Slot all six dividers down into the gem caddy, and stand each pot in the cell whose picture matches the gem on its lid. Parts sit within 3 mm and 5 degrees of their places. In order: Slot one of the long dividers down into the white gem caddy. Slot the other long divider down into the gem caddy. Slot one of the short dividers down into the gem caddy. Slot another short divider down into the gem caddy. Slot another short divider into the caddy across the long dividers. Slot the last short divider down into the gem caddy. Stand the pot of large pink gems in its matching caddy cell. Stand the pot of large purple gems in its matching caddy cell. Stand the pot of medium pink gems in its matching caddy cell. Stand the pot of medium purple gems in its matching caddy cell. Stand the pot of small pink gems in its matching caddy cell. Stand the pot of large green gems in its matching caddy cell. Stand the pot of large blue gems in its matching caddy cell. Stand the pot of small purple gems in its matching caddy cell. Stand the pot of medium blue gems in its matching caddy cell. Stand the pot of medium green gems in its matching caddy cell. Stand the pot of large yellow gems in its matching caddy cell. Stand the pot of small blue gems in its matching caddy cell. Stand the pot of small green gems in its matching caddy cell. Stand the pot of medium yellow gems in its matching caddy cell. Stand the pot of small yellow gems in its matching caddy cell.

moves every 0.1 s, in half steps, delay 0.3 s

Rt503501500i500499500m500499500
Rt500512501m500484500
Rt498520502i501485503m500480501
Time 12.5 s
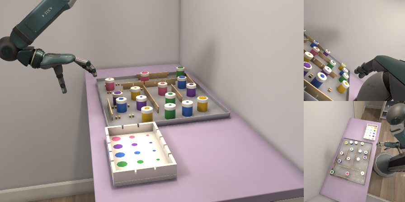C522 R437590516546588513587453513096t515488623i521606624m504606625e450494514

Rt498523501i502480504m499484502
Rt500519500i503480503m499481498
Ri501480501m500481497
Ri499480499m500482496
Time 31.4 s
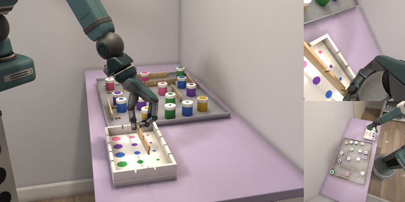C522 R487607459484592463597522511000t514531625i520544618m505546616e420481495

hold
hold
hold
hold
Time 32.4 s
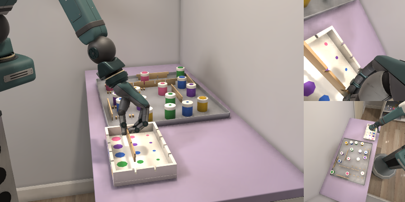C522 R483610457482592464597522508000t514531625i520544618m505546616e421483493

R500518500
R500518500
R500518500
R500518500
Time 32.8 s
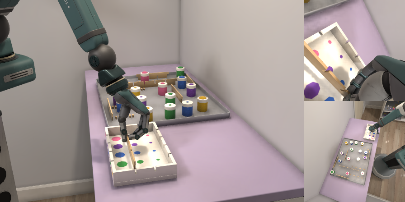C522 R483615457482592465597522508000t514531625i520544618m505546616e423485492

R500518500
R500516500
R500512500500500500500t500509498
Rt499509498i500498499
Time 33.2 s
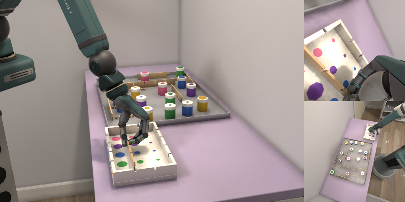C522 R483619457482592465597522508000t515531625i520544618m505546616e425487491

hold
hold
Rt501497500i500499500m500499500
Rt504498500i500499500m500499500
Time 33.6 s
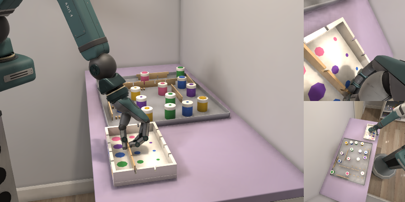C522 R483620457482592465597522508000t514531625i520544618m505545616e426488491

Rt506498500m500501500
Rt506498500m500501500
Rt502497500i500500499m500501500
Rt498496500m500499500
Rt496496500m500499500
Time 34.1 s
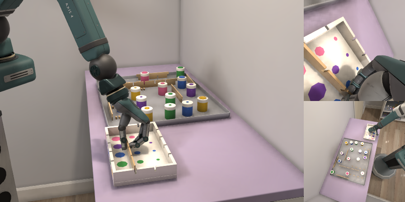C522 R483621457482592465597522508002t519528626i520544618m505546616e426488491

Rt496496500i500499500
Rt498495500
Rt499495500
Rt499495500i500500499
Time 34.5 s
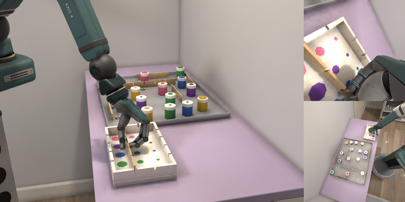C522 R483621457482592465597522508007t516524626i520545618m505545616e426489491

Rt499495500i500500499
Rt499495500i500499500
R504494500t499496500i500500501
R507484504500498500500t499496499
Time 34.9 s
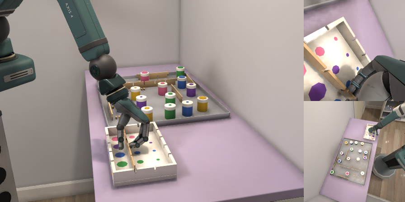C522 R483621457482592465597522508012t515518626i520544617m505545616e426488491

R507466513500496500500
R502452526499492502500t500501500
R499462559499484502500t501503500
R499482593498476504500t501504500
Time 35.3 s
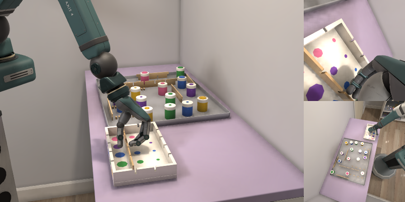C522 R484617458482592464597522509017t514513625i520544618m505545616e425486492

R498496611499470506500
R499498614498468508500t500502500
R498498615499466506500
R499498618497466505500
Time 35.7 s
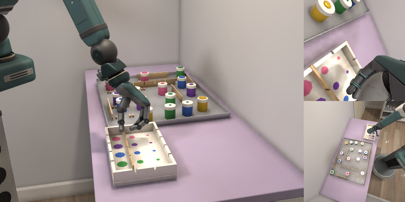C522 R484612474486591461594525523013t515516625i520545618m505545616e422481501

R499498618497466505500
R497498617497464505500
R497498617497464505500
R499498618497464505500
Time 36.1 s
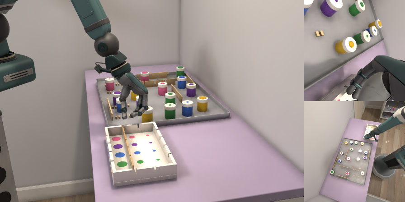C522 R483612496493590456585529544012t515518625i520545618m505545616e422478511

R499498618497464505500
R499498618497464505500
R496498619497464505500
R496498619497464505500
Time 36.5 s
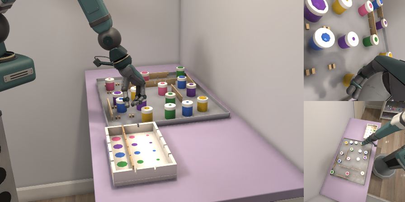C522 R483611519501588453570533564012t515518625i520545618m505545616e422477522

R496498619497464505500
R498496620496464503500
R496496619496466503500
R494498618496466503500
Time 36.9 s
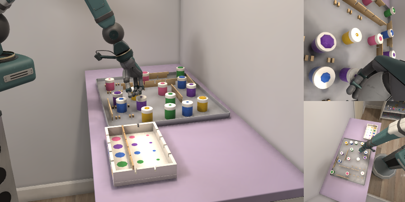C522 R483611541510587452550537578012t515518625i520545618m505545616e421478533

R497498617496468503500
R497498617496468503500
R495496616496468503500
R494498615496468503500
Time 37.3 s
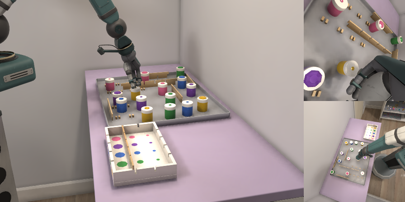C522 R483610564520586453529541587012t515518625i520545618m505545616e420480543

R494498615496470503500
R495498613496472503500
R497498610496474503500
R497500601496476503500
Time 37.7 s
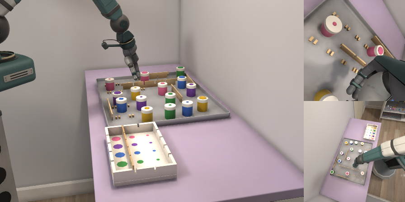C522 R482609587529585455508544589012t515518625i520545618m505545616e420484554

R496512573497482501500
R496524541
R498520517500496500500
R499508506
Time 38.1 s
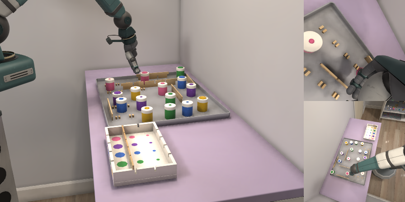C522 R482610607535584458493547588012t515518625i520545618m505545616e420490563

hold
hold
R500498479501504498500
R502498455503510499500
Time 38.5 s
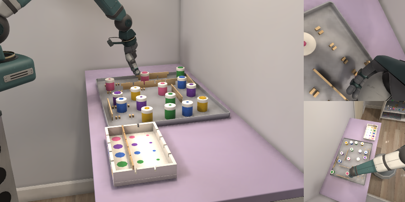C522 R482613609535584458492547588012t515518625i520545618m505545616e421493565

R502496426504516497500
R505496407504520497500
R506496394504524497500
R506496389504526497500
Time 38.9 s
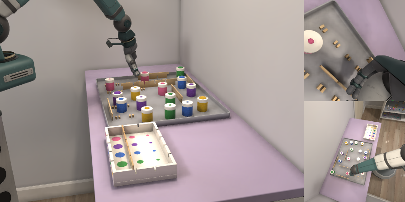C522 R482612601534584458498546589012t515518625i520545618m505545616e421489561

R505494387504528497500
R505494387504528497500
R507496387504528497500
R508496386502528496500
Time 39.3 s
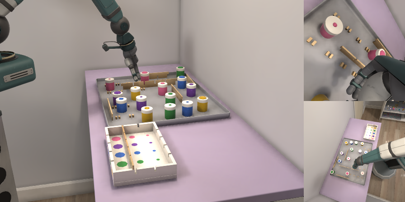C522 R483611579528585455515543589012t515518625i520545618m505545616e421483550

R508496386502530496500
R508496386502532496500
R509494384503532495500
R507494383503532495500
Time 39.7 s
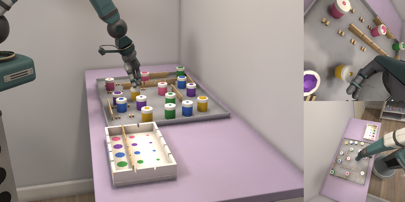C522 R483611557520585452533540585012t515518625i520545618m505545616e421479540

R506496382502532496500
R507496383502532496500
R507496383502532496500
R507496383503532495500
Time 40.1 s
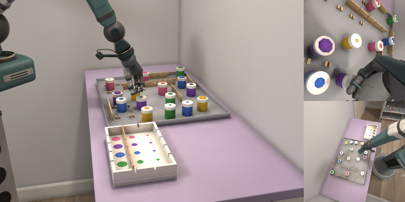C522 R484610534511586451553537576012t515518625i520545618m505545616e421477529

R506496382501532494500
R506494382500532496500
R506494382500532496500
R506496382500530496500
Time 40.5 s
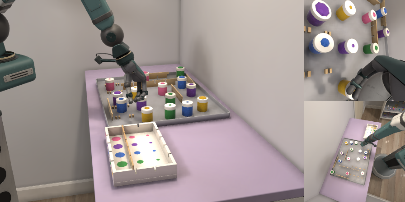C522 R486609511503587451570533563012t515518625i520545618m505545616e421477519

R505496384500530496500
R505496384501530494500
R503494383499530493500
R504494381499528493500
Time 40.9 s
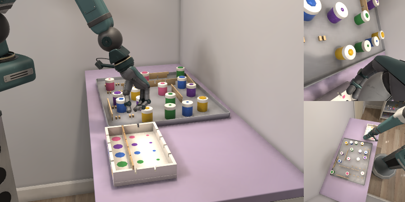C522 R487608489494587452583531546012t515518625i520545618m505545616e421478509

R505496384500526496500
R505496384500526496500
R502496385498526495500
R501494386499524493500
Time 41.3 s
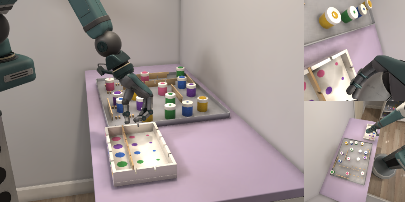C522 R488607466488588454592527528012t515518625i520545618m505545616e421480499

R502496389498522495500
R501498398498520495500
R501512428500514496500
R500522459499508497500
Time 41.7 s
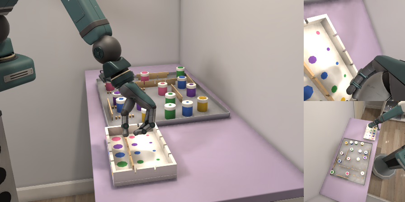C522 R488606443484589457597523511012t515518625i520545618m505545616e421484489

R500520484
hold
R498500499
hold
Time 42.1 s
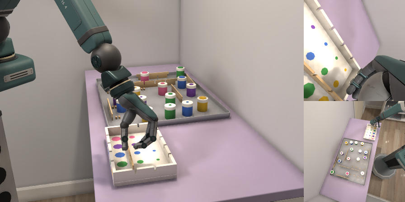C522 R489609433482589458598522504012t515518625i520545618m505545616e422489484

R500502500
R500520500
R500536500
R499540502
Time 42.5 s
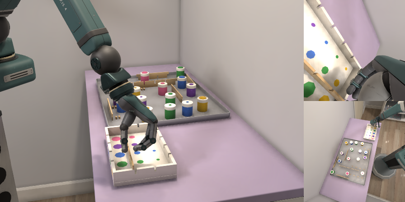C522 R488610433482589458598521504012t515518625i520545618m505545616e422489484

R500532500
R499526502
R500522500
R500514500
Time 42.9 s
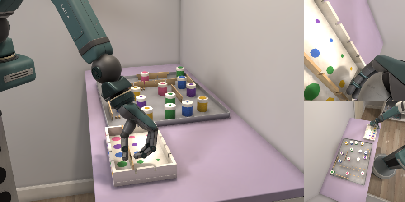C522 R488617433482589458598522504012t515518625i520545618m505545616e425493482

hold
hold
Rt499505500
Rt497503501
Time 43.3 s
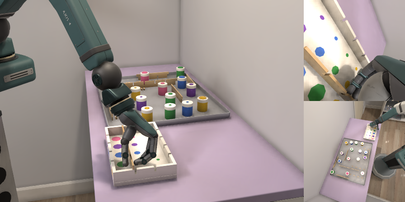C522 R488620433482589458598521504012t515518625i520545618m505545616e426495481

hold
Rt499504500
Rt501506500
Rt501507500
Rt501506500
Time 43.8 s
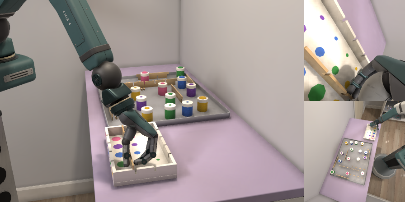C522 R488620433482589458598521504009t512521626i520545618m505545616e426495481

Rt501506499
Rt501507499
Rt501507499
hold
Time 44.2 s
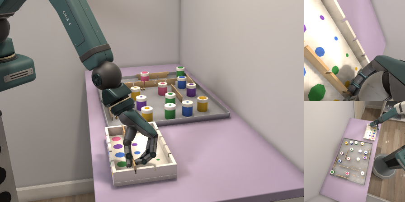C522 R488620433482589458598521504001t513528626i520545618m505545616e426495481

Rt501508499
Rt501509498
R500504500t501509498
R500510500t501509498
R502512501t501509498
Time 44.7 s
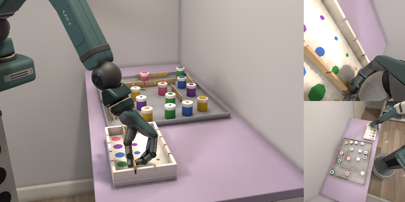C522 R488620433482589458598521504000t514531626i520545619m505546616e426495481

R502512501
hold
hold
hold
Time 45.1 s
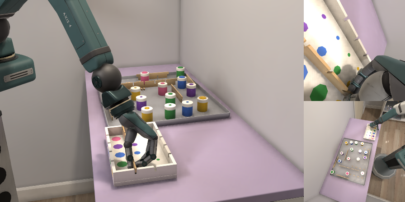C522 R488622433482589458598521504000t514532625i520545619m505546616e427496481

Rt503497500i500499500m500499500
Rt505498500i500499500m500499500
Rt506498500i500500499m500500499
Rt506498499i500501500m500501500
R498500499t503498499
Rt499497499
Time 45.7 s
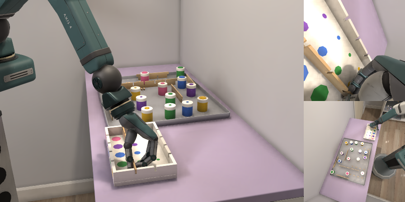C522 R488622433482589458598521504002t517529626i520545619m505546616e427497481

Rt496494500
Rt495493500i500499500
Rt496493500
Rt497494500
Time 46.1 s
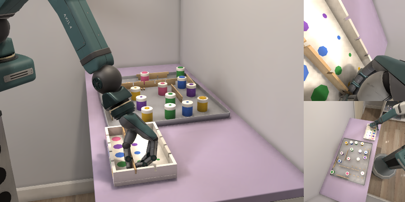C522 R488622433482589458598521504005t520526625i520546619m505547616e427497481

hold
hold
R504494500
R507484504t500499500
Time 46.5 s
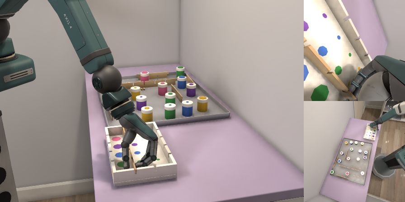C522 R488622433482589458598521504012t515519625i520545619m505547616e427497481

R505464512500498500500
R501452528499494502500
R498462561500486504500t500501500
R496484594502480505500
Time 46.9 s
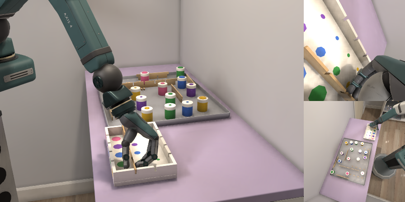C522 R489620434483589458598521505014t515517625i520545619m505547616e426494482

R496496612502478505500
R495496613500476504500
R495496613499474506500
R496498614501472507500
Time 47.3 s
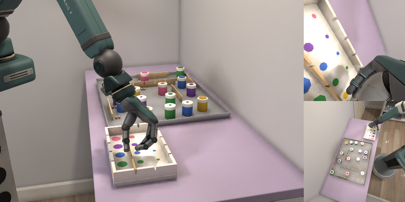C522 R489614447485588456596524515013t515518625i520545619m505547616e424487490

R498498615501472507500
R497498617501472507500
R495496616500472504500
R494496618500470504500
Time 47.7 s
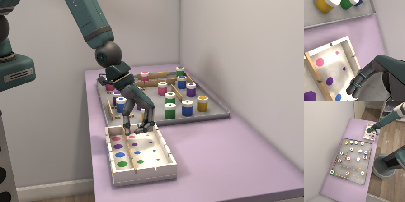C522 R488613470490588453591528532013t515518625i520545619m505547616e424483501

R495496616499470506500
R497498617499470506500
R497498617499468506500
R496496619499468506500
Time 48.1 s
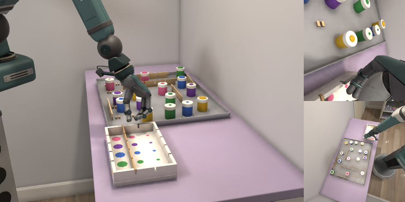C522 R487612493497587451581531550013t515518625i520545619m505547616e424480511

R493496620500468504500
R492498619498468504500
R494498618498468504500
R494496618497468505500
